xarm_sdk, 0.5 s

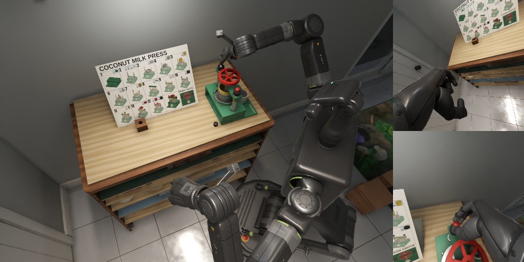R 519 -272 249, 41 6 -91, 14 -99 0, 8, tips 15 35 124, 24 57 125, 6 60 125, -10 43 56, -22 42 51. L 373 369 253, -1 0 -100, -98 18 1, 21, tips 17 -22 107, 17 -72 108, 6 -43 74, -10 -40 66, -22 -39 60. Base. Camera 255 575 977, 23 -50 -83, -90 -43 1
right.set_servo_cartesian([519.1, -271.7, 248.5, -180.0, -24.3, 8.1])
right.set_gripper_position(73)
right.move_thumb(15.2, 35.4, 124.2)
right.move_index(23.9, 56.9, 125.2)
right.move_middle(5.6, 60.4, 125.2)
right.move_ring(-10.3, 42.8, 56.1)
right.move_little(-22.1, 41.9, 50.9)
left.set_servo_cartesian([373.4, 368.9, 253.0, 179.7, -0.1, -100.6])
left.set_gripper_position(182)
left.move_thumb(16.6, -21.9, 106.8)
left.move_index(16.7, -71.7, 107.8)
left.move_middle(6.2, -43.3, 74.0)
left.move_ring(-10.0, -39.8, 65.8)
left.move_little(-21.6, -38.6, 59.8)
base.move(0.0, 0.0, 0.0)

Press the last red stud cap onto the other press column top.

right.set_servo_cartesian([518.9, -272.4, 234.5, -180.1, -23.6, 8.2])
right.set_gripper_position(0)
right.move_thumb(16.2, 49.0, 119.3)
right.move_index(22.8, 52.0, 123.6)
right.move_middle(5.5, 52.0, 121.4)
right.move_ring(-10.7, 42.3, 55.9)
right.move_little(-21.4, 41.1, 51.6)
left.set_servo_cartesian([373.3, 368.8, 253.1, 179.7, 0.0, -100.6])
left.set_gripper_position(184)
left.move_index(17.0, -72.0, 107.9)
left.move_middle(6.3, -43.3, 74.1)
left.move_ring(-10.1, -39.8, 65.8)
left.move_little(-21.3, -38.6, 59.9)
base.move(0.1, 0.2, 0.0)
